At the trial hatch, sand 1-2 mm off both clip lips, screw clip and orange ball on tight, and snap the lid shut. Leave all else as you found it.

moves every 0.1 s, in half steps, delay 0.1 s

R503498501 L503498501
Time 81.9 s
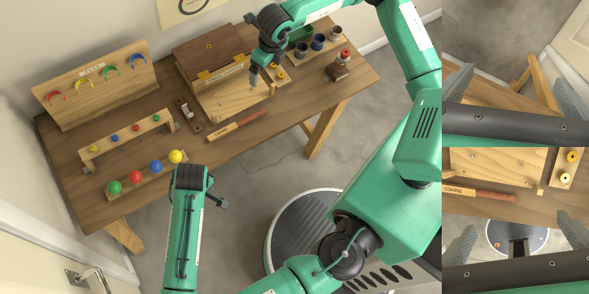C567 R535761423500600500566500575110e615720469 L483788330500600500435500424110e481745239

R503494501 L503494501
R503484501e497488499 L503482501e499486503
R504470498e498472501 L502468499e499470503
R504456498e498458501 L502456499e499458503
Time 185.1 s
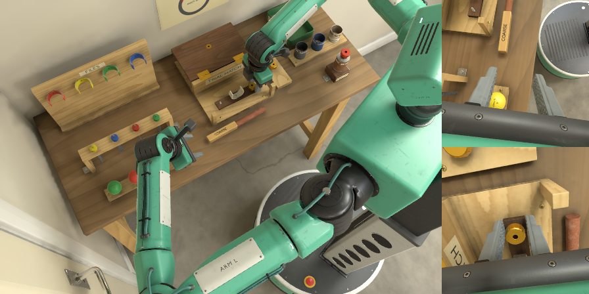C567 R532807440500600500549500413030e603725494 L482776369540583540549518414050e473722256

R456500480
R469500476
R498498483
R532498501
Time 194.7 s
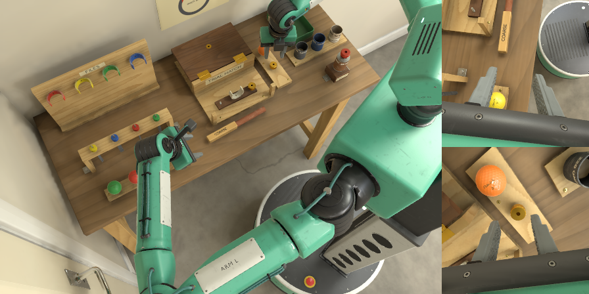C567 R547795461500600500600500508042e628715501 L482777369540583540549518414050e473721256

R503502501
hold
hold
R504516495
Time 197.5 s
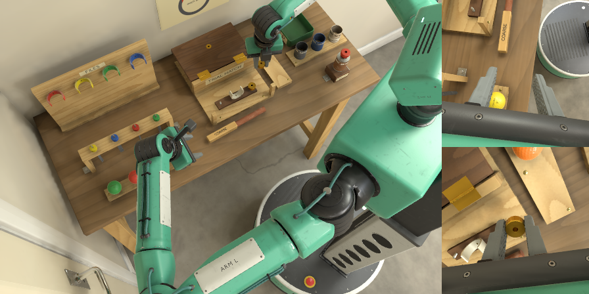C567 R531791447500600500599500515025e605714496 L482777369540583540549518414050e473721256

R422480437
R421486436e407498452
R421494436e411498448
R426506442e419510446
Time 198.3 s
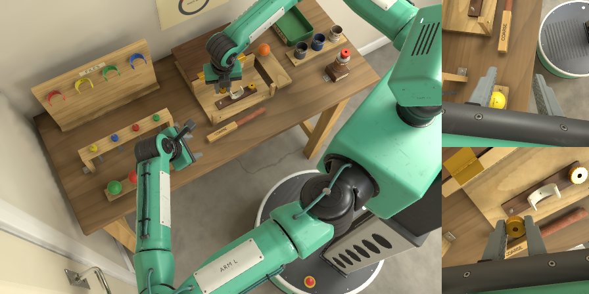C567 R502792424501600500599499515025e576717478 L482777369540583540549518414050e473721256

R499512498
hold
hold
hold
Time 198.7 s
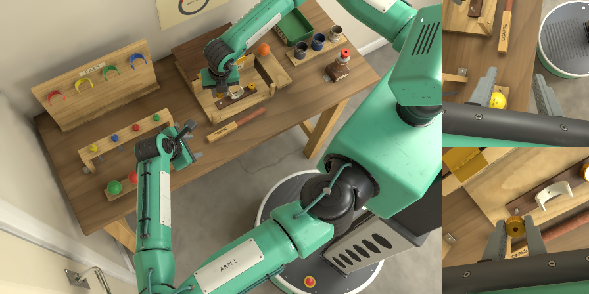C567 R501795423500600500599500515025e575719477 L482777369540583540549518414050e473721256

R504516500 Le498514505
R506534499
R505538497
R504528498
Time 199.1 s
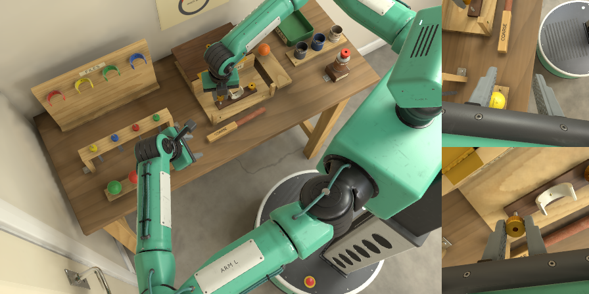C567 R501800423500600500599500515025e575722477 L482777369540583540549518414050e473723256

R504520500
R503512501
R503510501
R503510501
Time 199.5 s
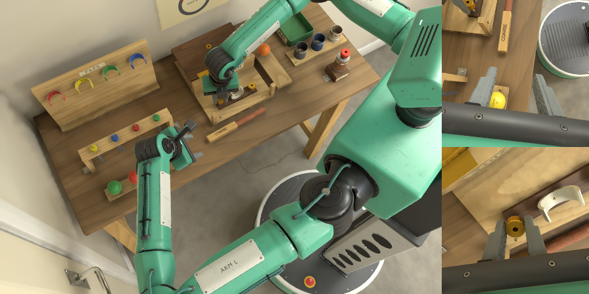C567 R501804423500600500599500515025e574724476 L482777369540583540549518414050e473723256

hold
hold
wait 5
R503502501
R503508501500508500500
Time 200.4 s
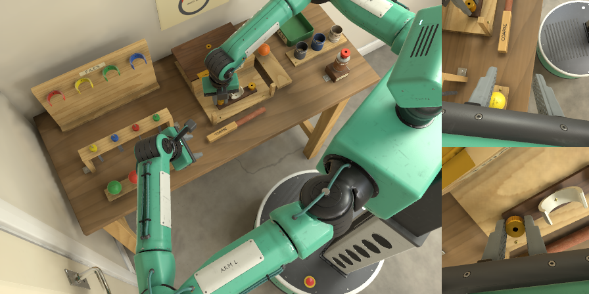C567 R501806423500600500599500515025e574725476 L482777369540583540549518414050e473723256

R503508501502546499500
R503504501503586501500
R503504501501604502500
R503504501500608500500
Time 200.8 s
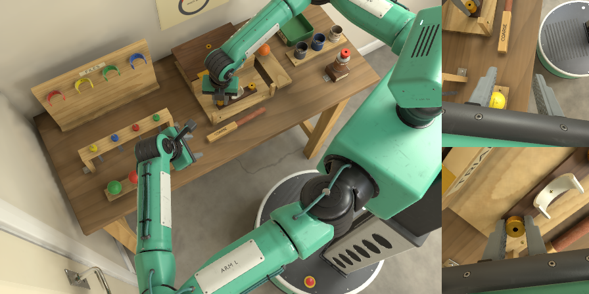C567 R501806423500600500598500483025e574726476 L482777369540583540549518414050e473723256

R503504501500610500500
R503504501501602502500
R501504502501566502500
R501504502500526500500
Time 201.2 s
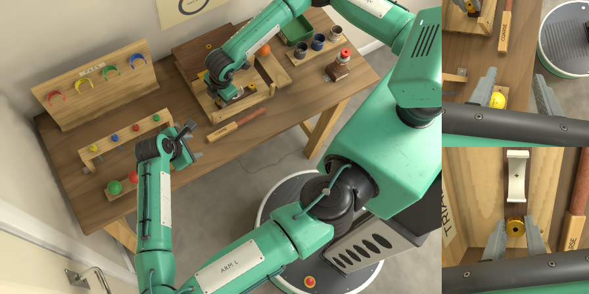C567 R502806423500600500558500419025e575729476 L482777369540583540549518414050e473723256

hold
hold
R504504503500500500510
R506506503500500500505
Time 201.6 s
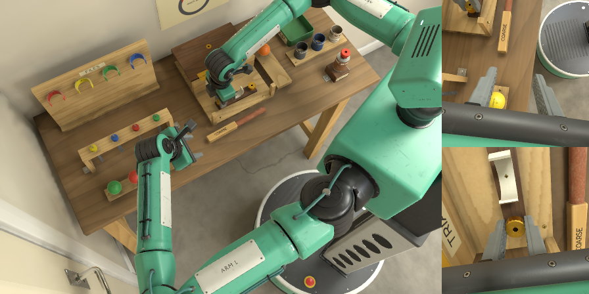C567 R502806423500600500549500413026e575730476 L482777369540583540549518414050e473723256

R519504501
R529498503
R519496510
R499496514
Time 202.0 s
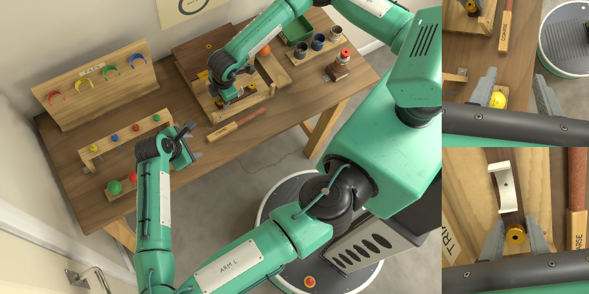C567 R504807424500600500549500413030e577730478 L482777369540583540549518414050e473723256

R472498499
R457498480
R470498477
R496498484
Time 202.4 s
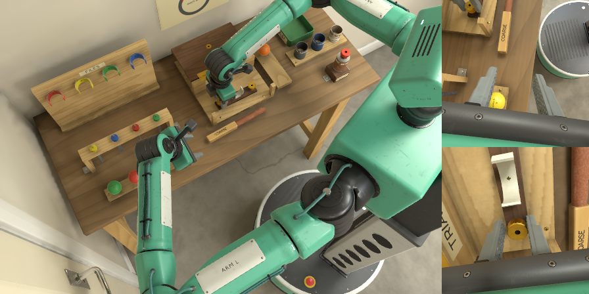C567 R501807423501600499549499413030e574730475 L482776369540583540549518414050e473723256

R530500502
R549498519501500502500
R535498524
R507498517
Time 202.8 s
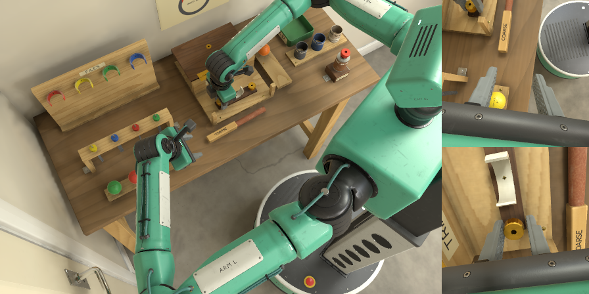C567 R503807423500600500549500413030e577730477 L482777369540583540549518414050e473723256

R472498499
R457498480
R469498476
R496498484e485496488
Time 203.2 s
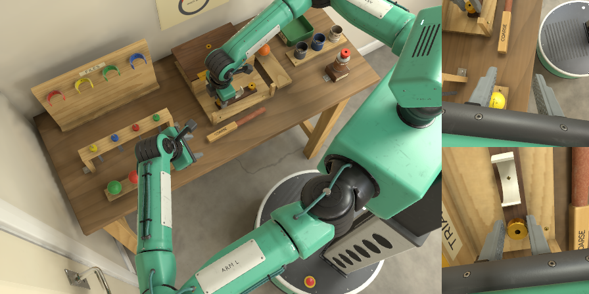C567 R499807422500600500549500413030e573730474 L482777369540583540549518414050e473723256

R530498502
R549496519
R535496524
R505498518
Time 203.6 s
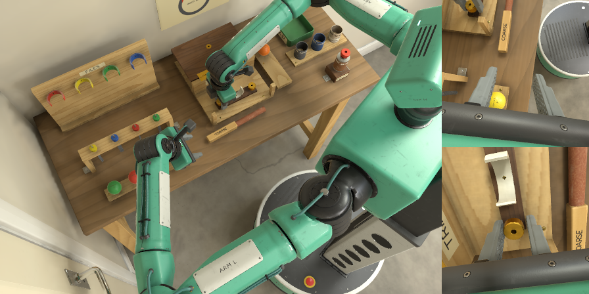C567 R503807423500600500549500413030e576729477 L482777369540583540549517414050e473723256

R472498499
R457500480
R470498477
R498498483
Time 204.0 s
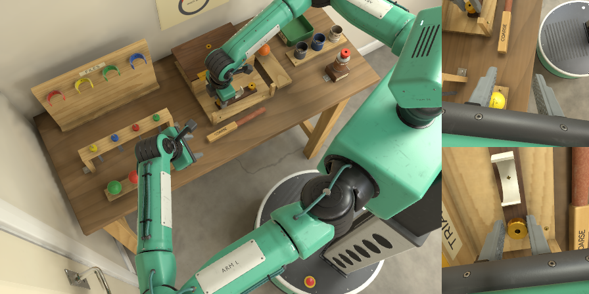C567 R500807423500600500549500413030e574730475 L482777369540583540549518414050e473723256

R530498502
R547498520
R535496524
R508498519
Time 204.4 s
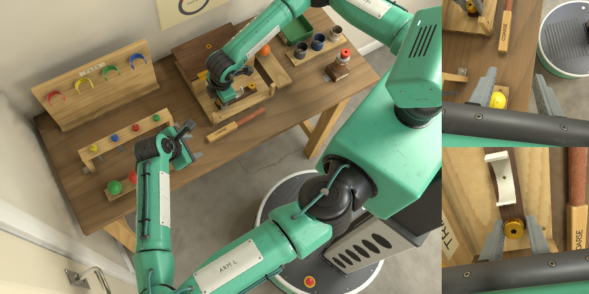C567 R503807423500600500549500413030e576729477 L482777369540583540549517414050e473723256

R474498498
R457500480
R469498476
R498498483
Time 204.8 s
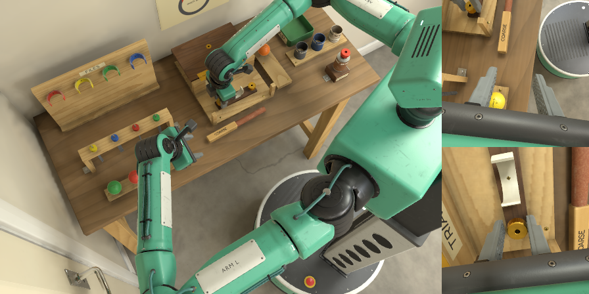C567 R500807423500600500549500413030e574730475 L482777369540583540549518414050e473723256

R530498502
R548498522
R535498524
R507498517
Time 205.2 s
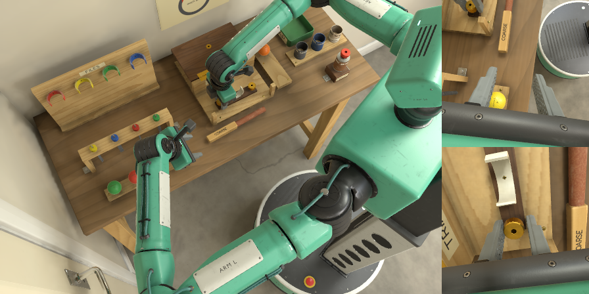C567 R503807423500600500549500413030e577729478 L482777369540583540549517414050e473723256

R472498499
R457498480
R470498477
R498498483
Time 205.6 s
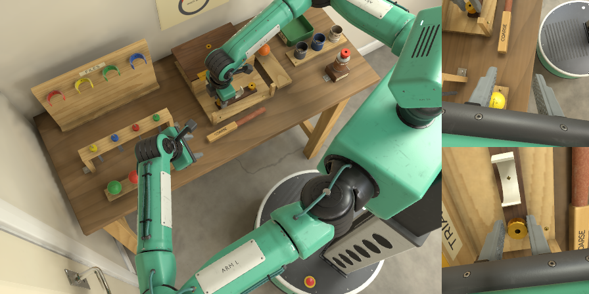C567 R500807423500600500549500413030e574730475 L482777369540583540549518414050e473723256

R530498502
R547498520
R535498524
R507498517
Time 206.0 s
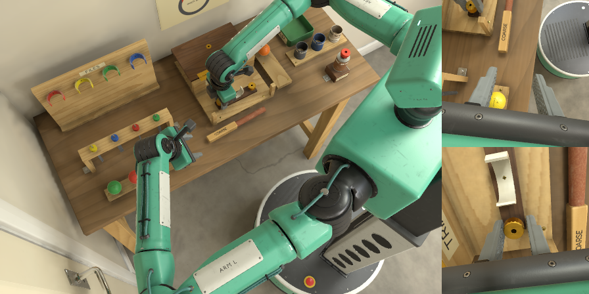C567 R503807423500600500549500413030e576730477 L482777369540583540549517414050e473723256

R474498498
R457498480
R470498477
R498498483
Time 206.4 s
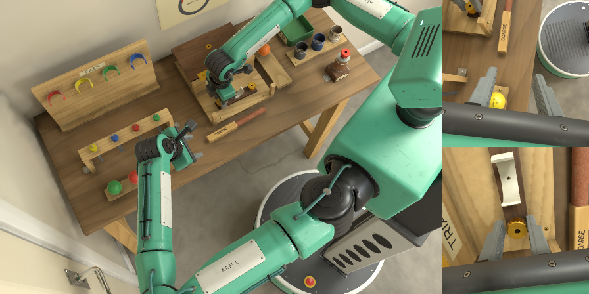C567 R500807423500600500549500413030e574730475 L482777369540583540549518414050e473723256

R532498501
R547498520e528488528
R535498524e523492522
R507498517
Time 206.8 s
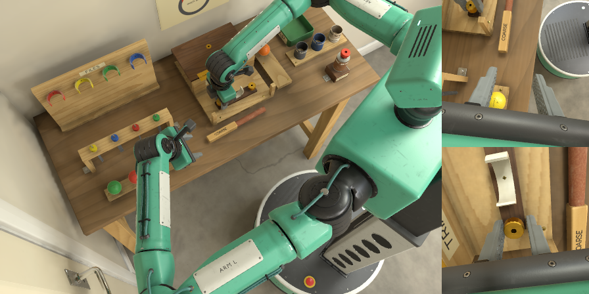C567 R503807423500600500549500413030e576729477 L482777369540583540549517414050e473723256

R474498498
R457500480
R470500477
R499498485
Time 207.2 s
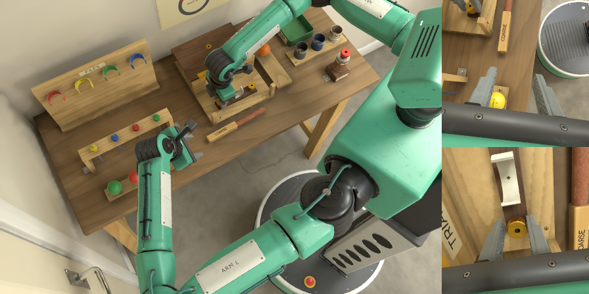C567 R499807422500600500549500413030e573729474 L482777369540583540549518414050e473723256

R530498502
R547496520
R535496524
R508496519
